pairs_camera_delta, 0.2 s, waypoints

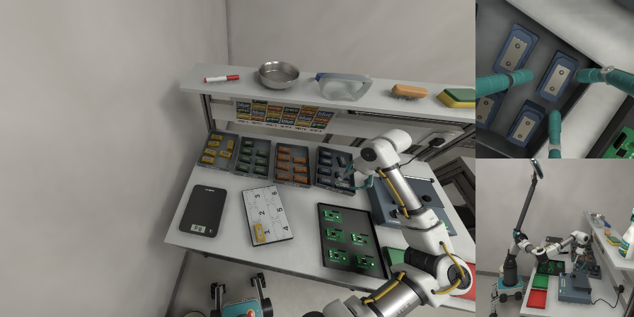R 512 117 757, 4 58 82, -26 80 -55, 55, tips 0 -34 200, 29 17 199, -29 17 199. Base. Camera 737, -1 -57 -82

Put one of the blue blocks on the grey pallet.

position x=+2 y=+14 z=+6 grip=-9 thumb thumb_x=+0 thumb_y=+5 thumb_z=-1 index index_x=-5 index_y=-3 index_z=-1 middle middle_x=+6 middle_y=-3 middle_z=-1 | base forward=+1 left=+0 turn_left=+0.0
